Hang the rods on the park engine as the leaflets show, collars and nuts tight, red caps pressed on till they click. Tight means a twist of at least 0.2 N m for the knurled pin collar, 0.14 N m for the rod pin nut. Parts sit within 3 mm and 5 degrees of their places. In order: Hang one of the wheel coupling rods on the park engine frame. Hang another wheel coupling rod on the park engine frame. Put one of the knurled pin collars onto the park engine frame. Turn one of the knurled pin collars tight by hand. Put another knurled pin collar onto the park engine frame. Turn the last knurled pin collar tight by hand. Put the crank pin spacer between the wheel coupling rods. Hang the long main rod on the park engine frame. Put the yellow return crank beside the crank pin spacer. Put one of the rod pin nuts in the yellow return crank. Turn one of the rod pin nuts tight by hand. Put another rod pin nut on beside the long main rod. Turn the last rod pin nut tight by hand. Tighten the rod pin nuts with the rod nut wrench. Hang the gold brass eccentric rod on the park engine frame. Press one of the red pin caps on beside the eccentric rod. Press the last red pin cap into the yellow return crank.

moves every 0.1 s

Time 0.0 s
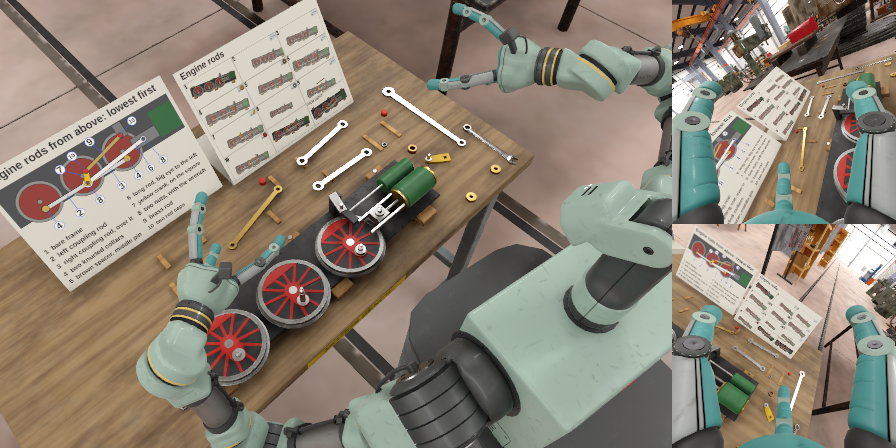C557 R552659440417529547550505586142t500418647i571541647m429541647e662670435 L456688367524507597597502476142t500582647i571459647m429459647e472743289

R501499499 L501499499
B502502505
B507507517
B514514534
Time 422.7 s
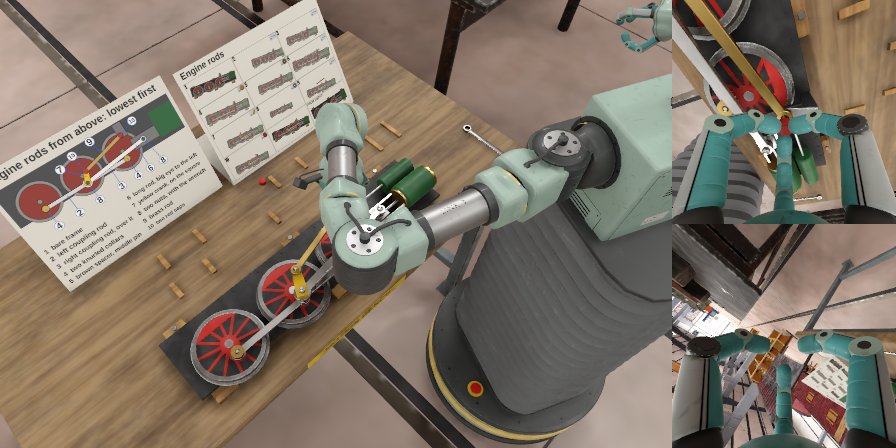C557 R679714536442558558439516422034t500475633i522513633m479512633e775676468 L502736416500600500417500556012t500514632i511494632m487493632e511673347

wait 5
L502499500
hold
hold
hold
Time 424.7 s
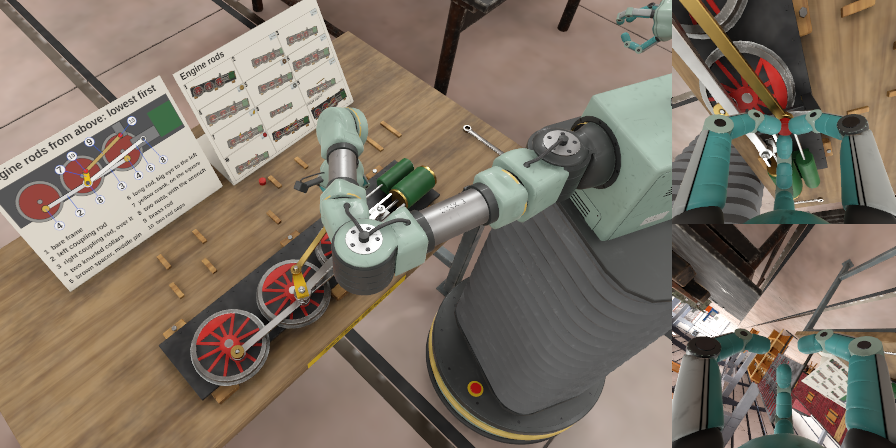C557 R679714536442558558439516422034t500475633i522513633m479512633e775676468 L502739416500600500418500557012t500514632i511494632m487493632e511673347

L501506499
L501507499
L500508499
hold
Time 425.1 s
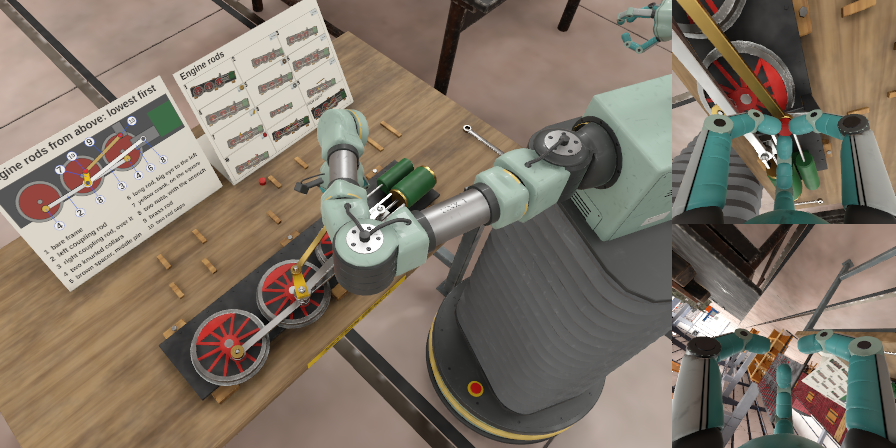C557 R680714536442557558439516422034t500475633i522513633m479512633e775676468 L502739416500600501417499556013t500515631i511494632m487493631e511673347

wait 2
L501504499t500494497i490505494m510505495
L501501499t500498499i496502498m504502498
Lt500501500i501500500m499500500
Lt500502500i502499500m498499500
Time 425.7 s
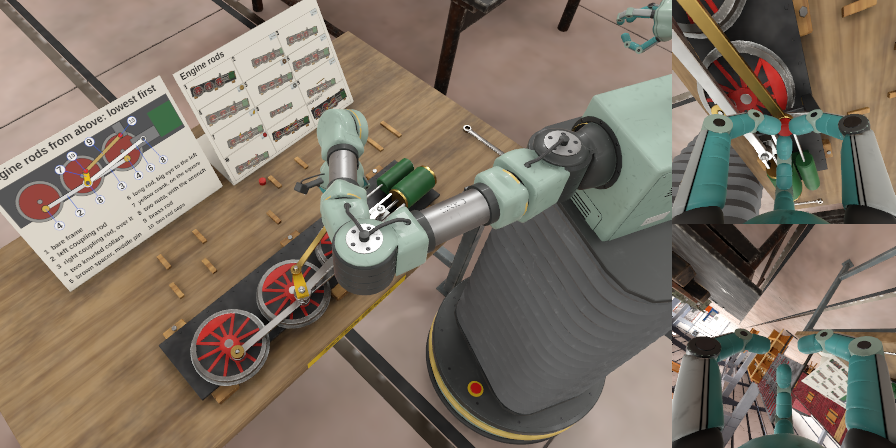C557 R679714536442558558439516422034t500475633i522513633m479512633e775676468 L502739416500600500417500556013t500515631i512494631m487493631e510673347

Lt500504500i503498500m497498500
Lt500505501i504498501m496498501
hold
Li504498500
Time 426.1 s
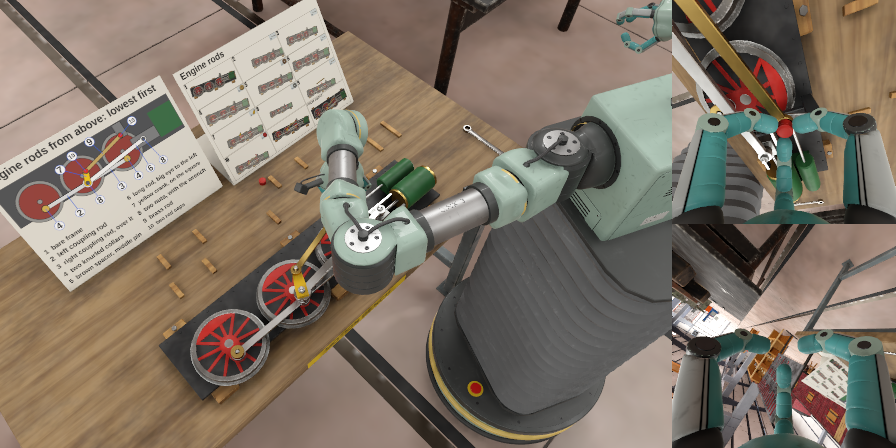C557 R679714536442558558439516422034t500475633i522513633m479512633e775676468 L502740417500600500417500556021t500520631i515492632m483491631e510673347

Lt500501501i503498501m499499501
Lt500501501m499499501
Li502498501m499499501
hold
hold
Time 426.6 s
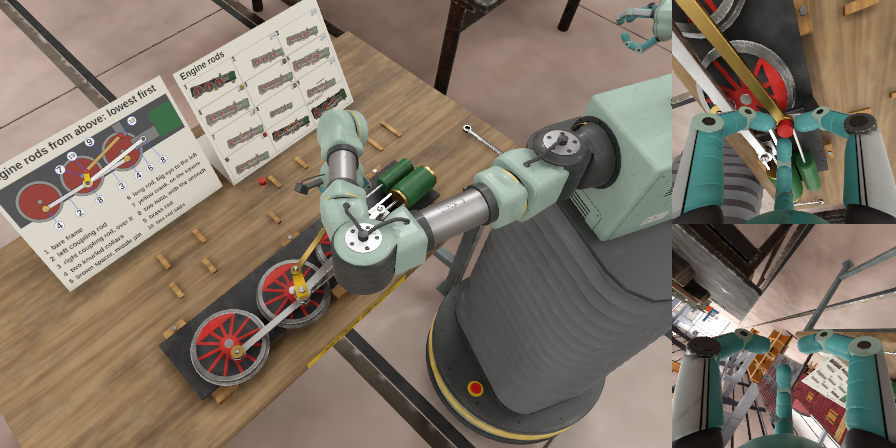C557 R679714536442558558439516422034t500475633i522513633m479512633e775676468 L503740416500600500417500556026t500521632i519489633m482490632e510673347

L500491499
L498484500501499501500
L489482505505494503500
L478486512511487506500t500503500i502499500m497498500
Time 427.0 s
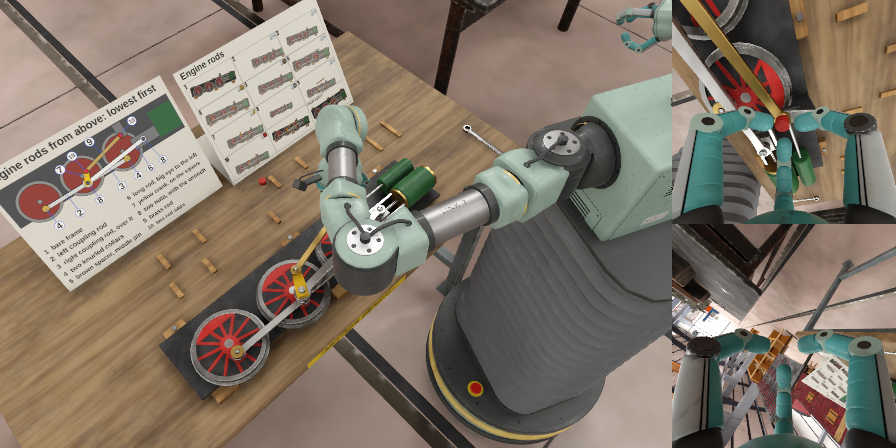C557 R679714536442558558439516422034t500475633i522513633m479512633e775676468 L501736417499600501417498555026t500521632i519489633m482490632e511673346

L463494520518479508500
Re499500501 L453502526522474509500e503511495
L446508530522471506500e499513503
L444513533519469503500
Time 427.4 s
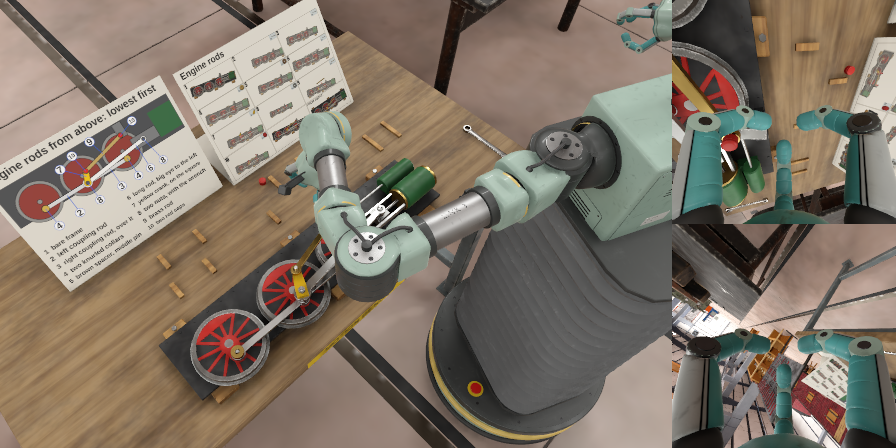C557 R679714536442558558439516422034t500475633i522513633m479512633e775676468 L485737427487597523405481525032t500524632i521488633m479488632e512675345

L443516535513469498500
L443519537506469494500
L445521537498470490500
L448522537491471487500
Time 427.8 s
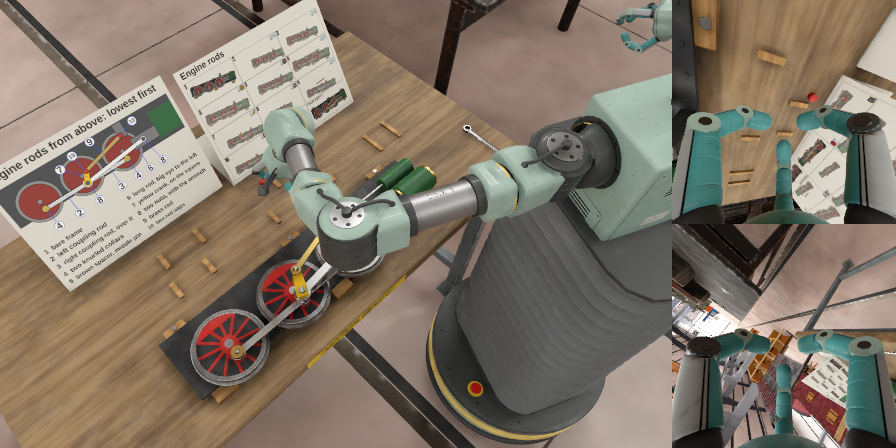C557 R679714536442558558439516422034t500475633i522513633m479512633e775676468 L467743439486596523401488490032t500524632i521488633m479488632e505676359

L456523534487474487500
L465522531486478488500
L473522527486481490500
L482522524489485492500
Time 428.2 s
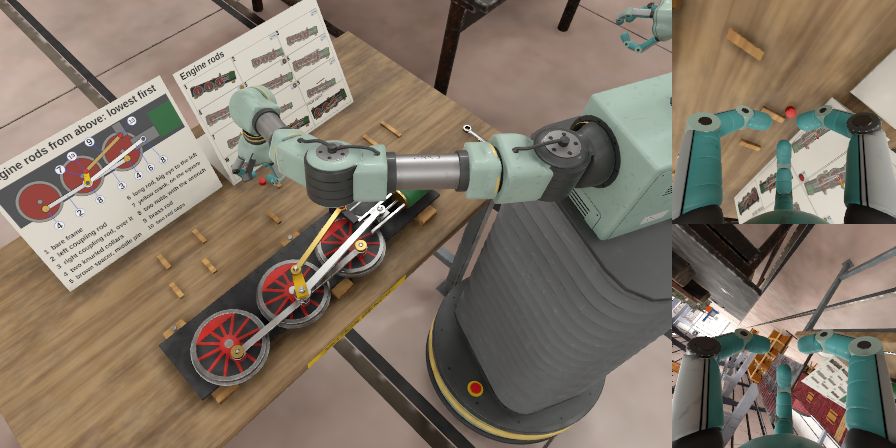C557 R679714536442558558439516422034t500475633i522513633m479512633e775676468 L455751448497600505406499467032t500524632i521488633m479488632e499675388

L490522520493489495500
L497517513496493498500
hold
hold
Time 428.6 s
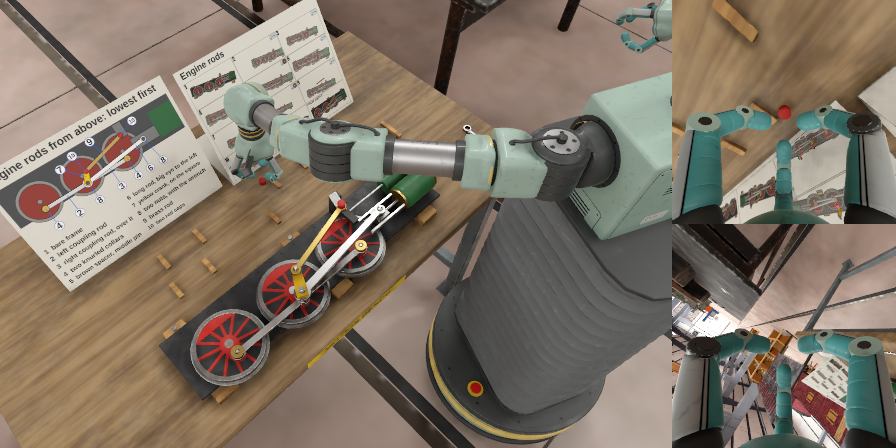C557 R679714536442558558439516422034t500475633i522513633m479512633e775676468 L453757453500600500409500460032t500524632i521488633m479488632e500679403

hold
hold
hold
L500507500
L500516499
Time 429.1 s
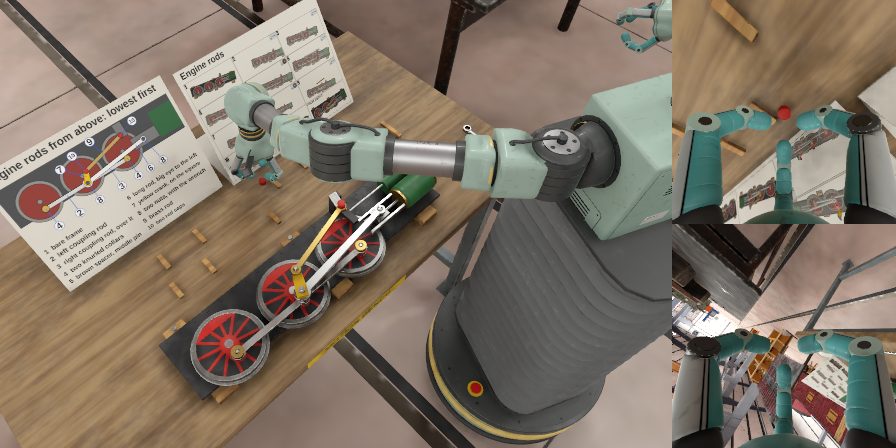C557 R679714536442558558439516422034t500475633i522513633m479512633e775676468 L453758453500600500409500459032t500524632i521488633m479488632e500679403

L500523499
L500523499500501500500
L501516499
hold
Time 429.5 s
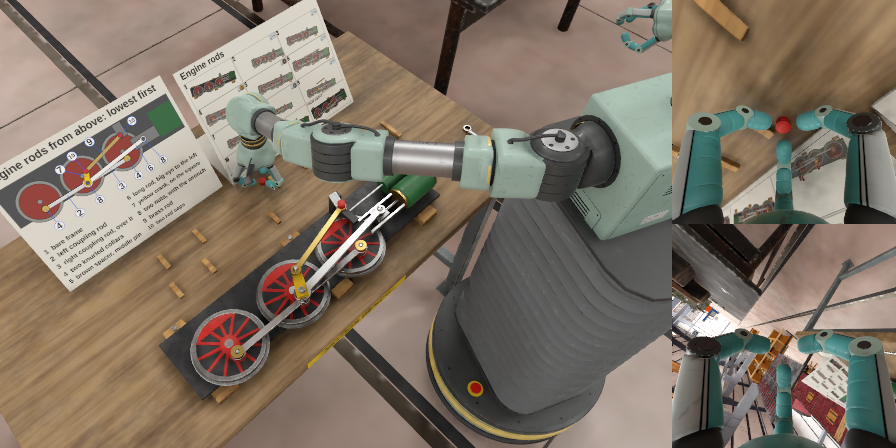C557 R679714536442558558439516422034t500475633i522513633m479512633e775676468 L453765453500600500408500460032t500524632i521488633m479488632e501683406

hold
Lt500495500i496502500m503502500
Lt500494500m504502500
Li495502500m504502500
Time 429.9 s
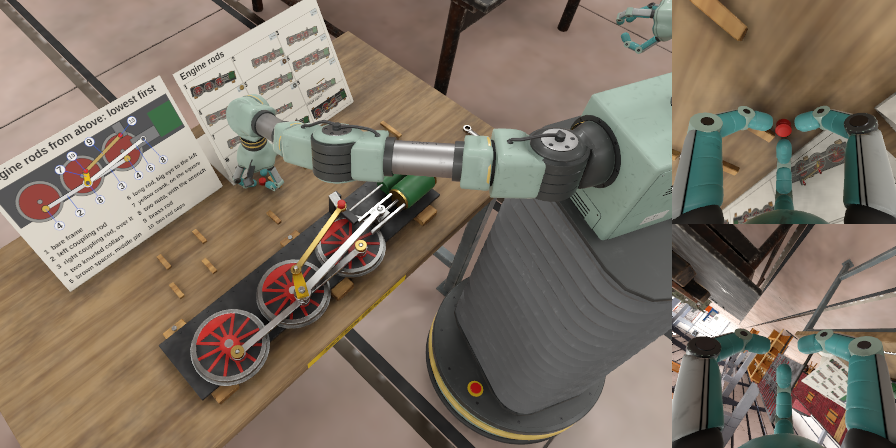C557 R679714536442558558439516422034t500475633i522513633m479512633e775676468 L453766453500600500408500460027t500520632i518489633m481489632e501684406

Lt500496500i495503500m504502500
Li495503500m504502500
Lt500497500m504502500
Lt500497500i495503499m504503500
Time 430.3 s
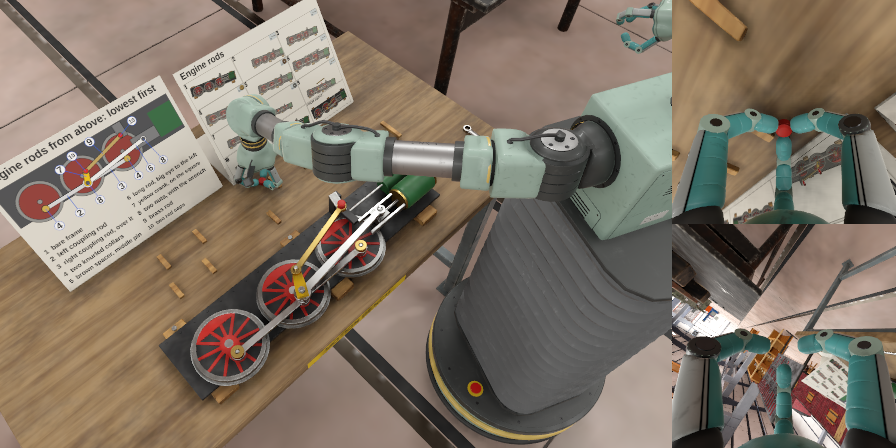C557 R679714536442558558439516422034t500475633i522513633m479512633e775676468 L453766453500600500408500460017t500516632i513492633m485491632e501684406

Lt500496500i495503499m504503500
Lt500499500i499500500m499500500
Lt500498498i495502497m505502497
Lt500495496i491505493m510505493
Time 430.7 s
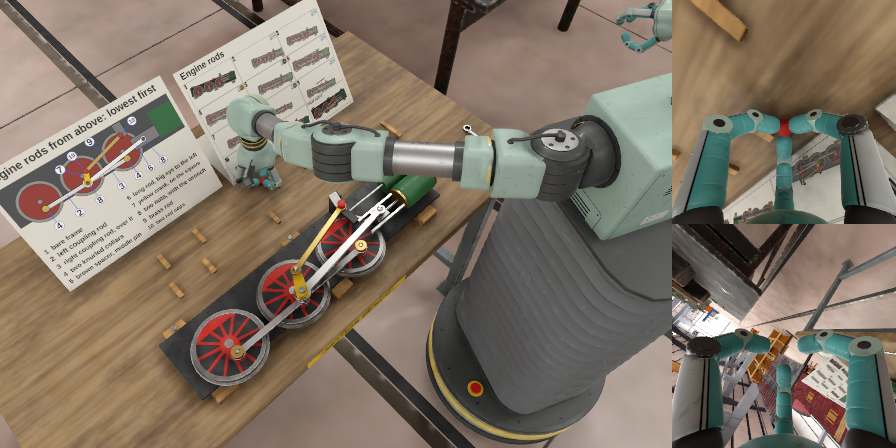C557 R679714536442558558439516422034t500475633i522513633m479512633e775676468 L453766452500600500408500460014t500515632i512493633m486492633e501684406

Lt500492494i488507490m514507490
Lt500494496i491506493m510506493
Li491505493m509505494
hold
Li490505493
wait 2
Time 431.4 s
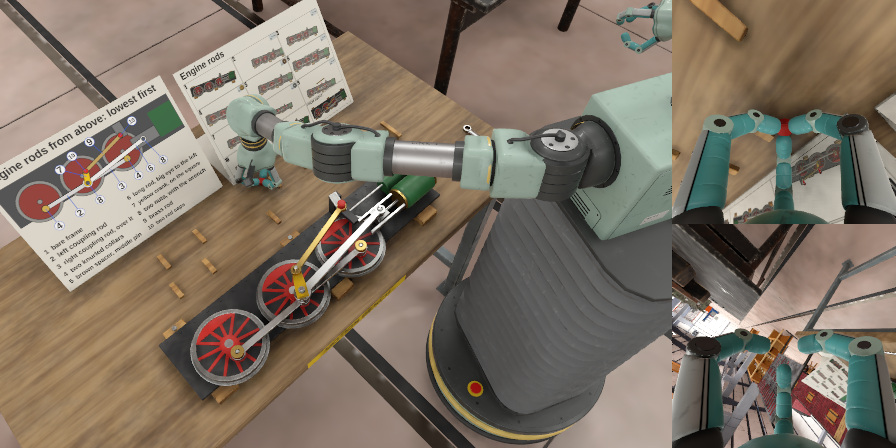C557 R679714536442558558439516422034t500475633i522513633m479512633e775676468 L453766453500600500408500460012t500514632i511494632m487493632e501684406

L501495500
L501491500
L501485499
L501479498501499501500t500493495i490506492m510506493
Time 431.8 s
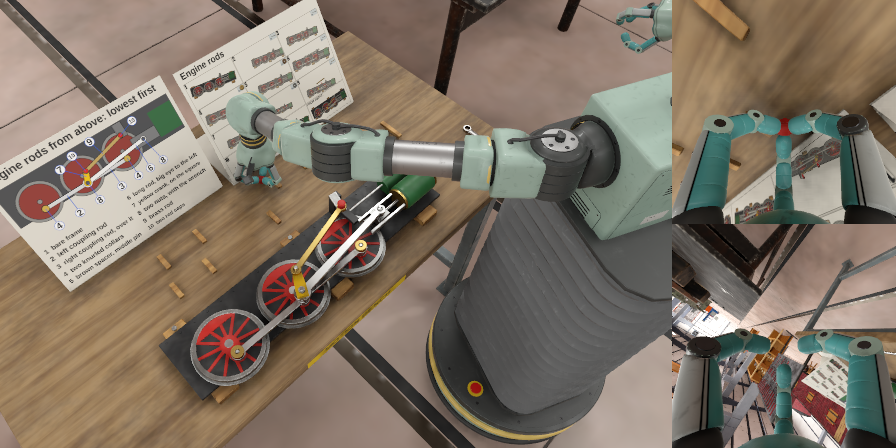C557 R679714536442558558439516422034t500475633i522513633m479512633e775676468 L453764453500600500408500460012t500514632i511494632m488492632e501683405

L503470491503498503500
L507463482506497505500t500492495i489507491m511507492
L511463471511496509500
L514467463516494512500
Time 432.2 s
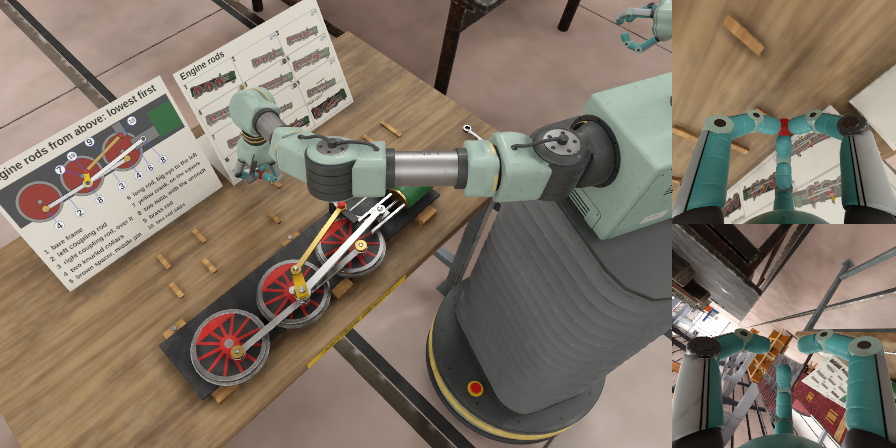C557 R679714536442558558439516422034t500475633i522513633m479512633e775676468 L454753447493599507410496457012t500514632i511494632m488492632e499677391

L517471457519493515500
L521473449522492516500e527500394
L524473442524491516500e540506390
L528474435523490513500e550511394
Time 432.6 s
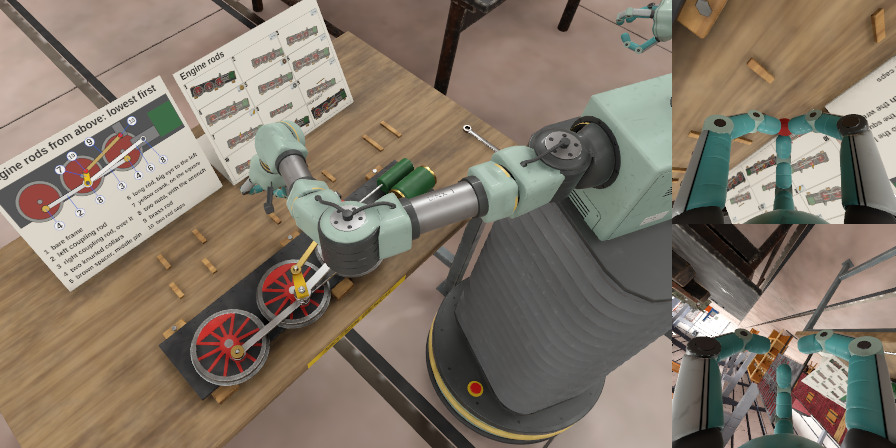C557 R679714536442558558439516422034t500475633i522513633m479512633e775676468 L460744430473592529416492447012t500514632i511494632m488492632e506676357

L530476432519490508500e555513408
L529480430511490501500
L527482429503489494500
L525484429494489487500
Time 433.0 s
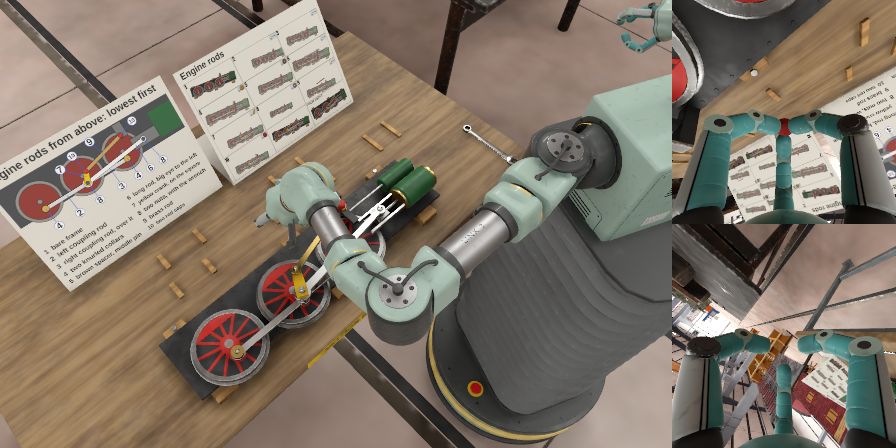C557 R679714536442557558439516422034t500475633i522513633m479512633e775676468 L469737408468588536423498436012t500514632i511494632m488492632e523678329

L524486430486489481500
L523489433479489476500e505466496
L521492438475489474500e495463507
L518497450478491477500e491472511
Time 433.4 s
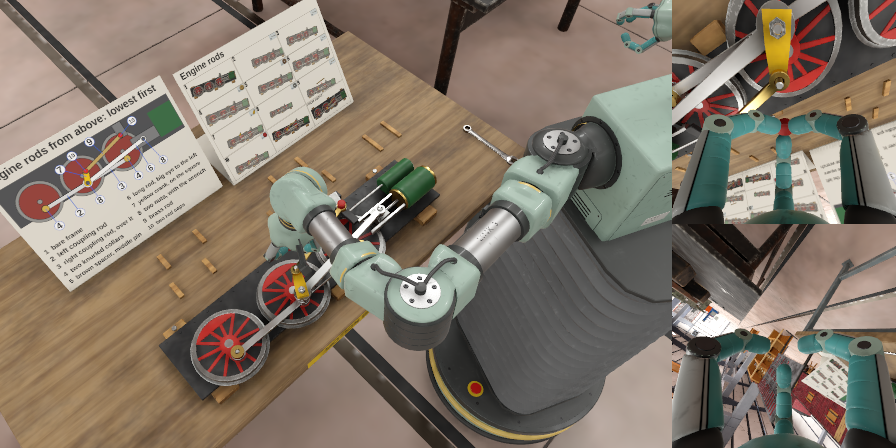C557 R679714536442558558439516422034t500475633i522513633m479512633e775676468 L476735385488598512432500427012t500514632i511494632m488492632e528669324

L514502463483493483500
L509503477490496489500
hold
hold
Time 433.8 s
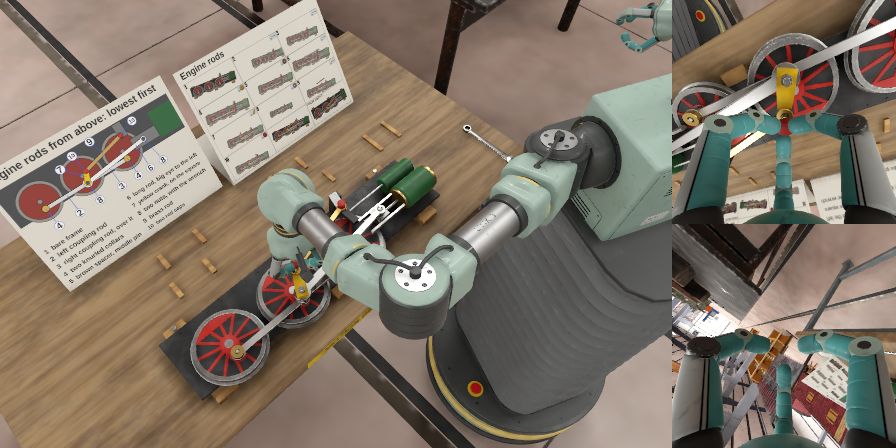C557 R679714536442558558439516422034t500475633i522513633m479512633e775676468 L479736378500600501435500424012t500514632i511494632m488492632e527664326

hold
L501499500499500500500
hold
hold
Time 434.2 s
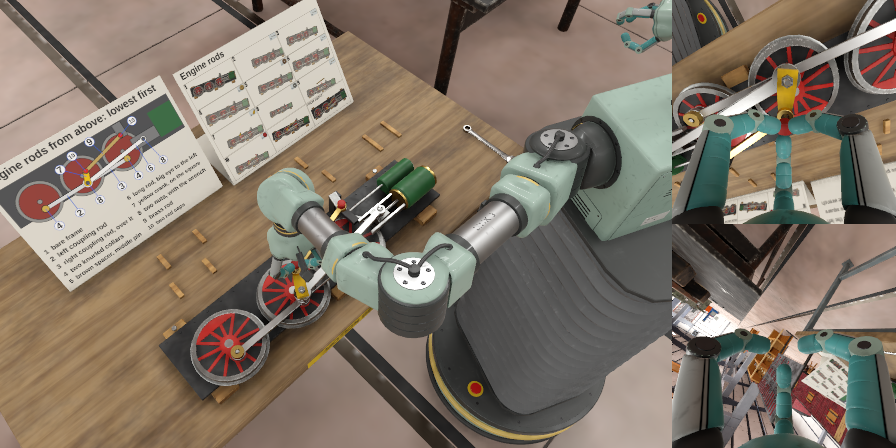C557 R679714536442558558439516422034t500475633i522513633m479512633e775676468 L479736378500600500435500424012t500514632i511494632m488492632e526664327

hold
Lm510508491
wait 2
L500499498
L501499498
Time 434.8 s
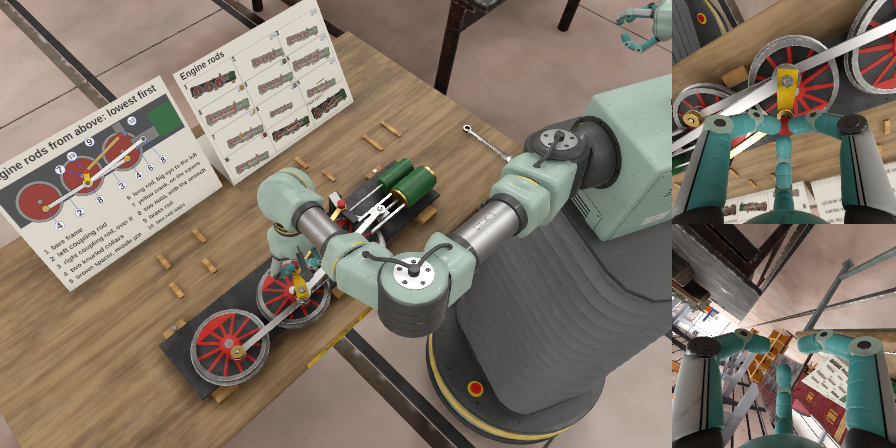C557 R679714536442558558439516422034t500475633i522513633m479512633e775676468 L479736378500600500435500424012t500514632i511494632m488493632e526664327

L501500497
L501502498
L501504499
L501505499
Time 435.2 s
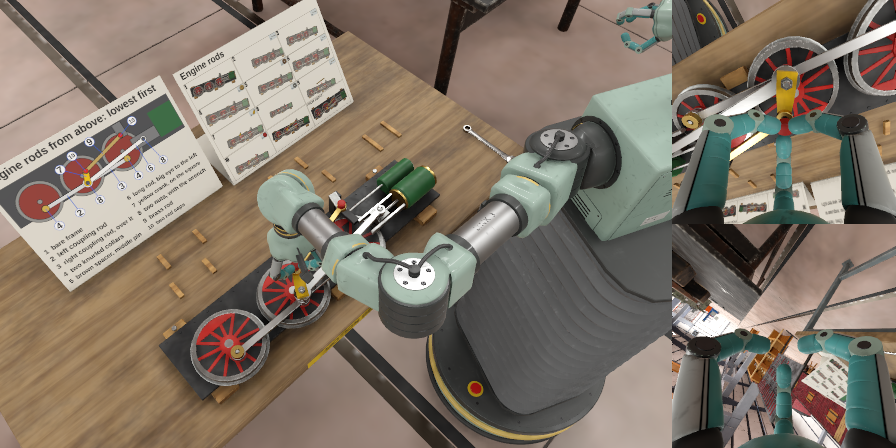C557 R679714536442558558439516422034t500475633i522513633m479512633e775676468 L479737377500600500435500424012t500514632i511494632m488493632e526664327

L501505499
L501505499
L501506499
L501507499
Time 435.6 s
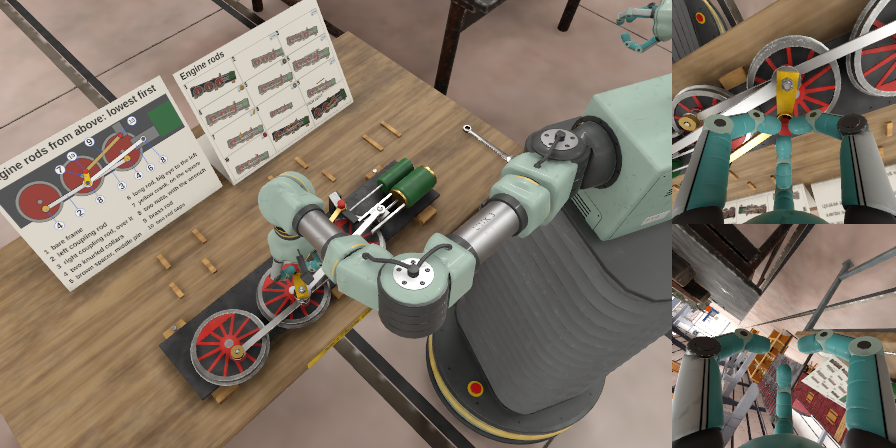C557 R679714536442558558439516422034t500475633i522513633m479512633e775676468 L479738377500600500435500424012t500514632i511494632m487493631e526664327

L500507498
L501506498t500492494m510508493
L500507498
L501506498500500500500
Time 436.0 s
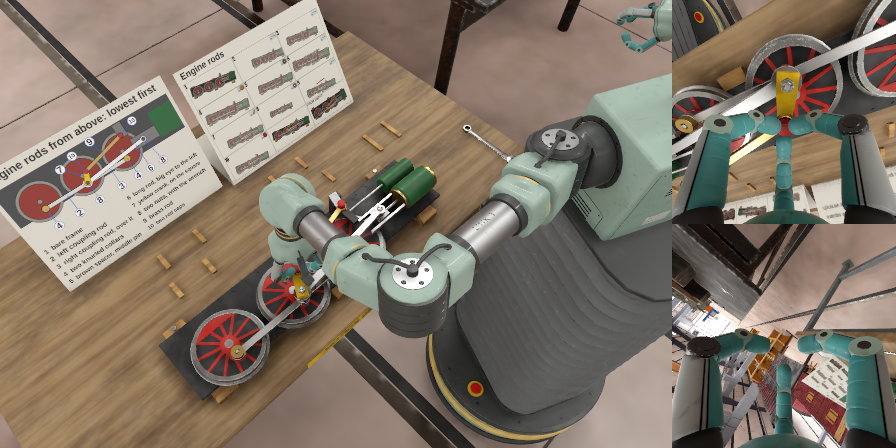C557 R680714536442557558439516422034t500475633i522513633m479512633e775676468 L479739378499600500435499424012t500515631i511494632m487493631e526665327

hold
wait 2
L500503498t500496498i494503497m505504497
L500501498t500500501i499500500m501500500
Lt500502500i501499500m499499500
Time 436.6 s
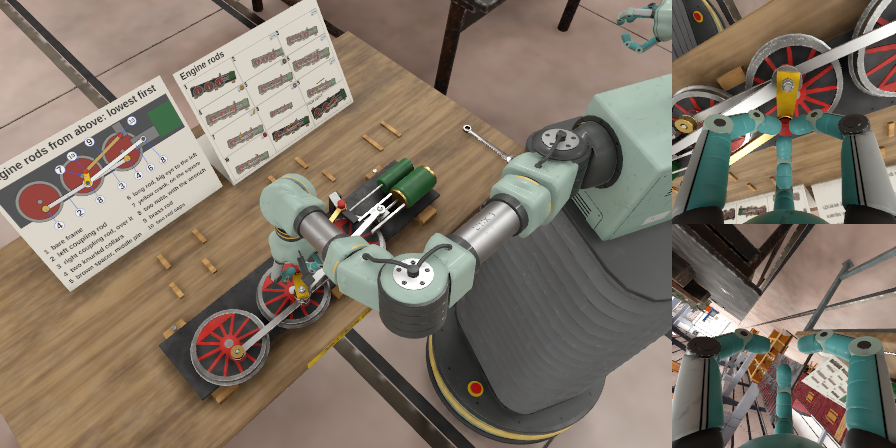C557 R680714536442558558439516422034t500475633i522513633m479512633e775676468 L479739378499600500435499424013t500515631i511494632m487493631e526665327

L500500498t500503500i503499500m497499500
Lt500505500i504498500m496498500
Li504498500m496498501
Lm496498501
